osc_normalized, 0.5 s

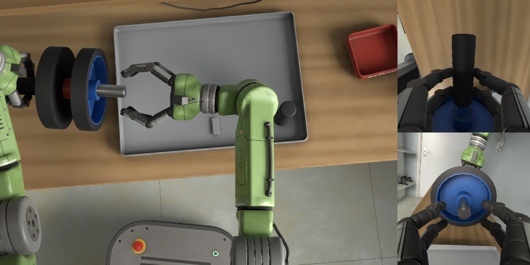R 484 84 205, 2 99 -14, 94 3 33, 60, tips 18 -37 146, 18 38 147, -18 38 147, -18 -38 146. L 484 317 189, 0 -2 -100, 100 1 0, 28, tips 19 21 146, 18 -23 146, -18 -23 146, -18 21 145. Camera 237 -100 1284, 16 3 -99, 9 -100 -2

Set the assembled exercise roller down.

[0.010, -0.549, -0.044, -0.534, 0.042, -0.040, 0.05, 0.000, 0.000, 0.000, 0.000, 0.000, 0.000, 0.000, 0.000, 0.000, 0.000, 0.000, 0.000, -0.001, -0.003, 0.001, 0.000, 0.000, 0.000, 0.79, 0.000, 0.000, 0.000, 0.000, 0.000, 0.000, 0.000, 0.000, 0.000, 0.000, 0.000, 0.000]
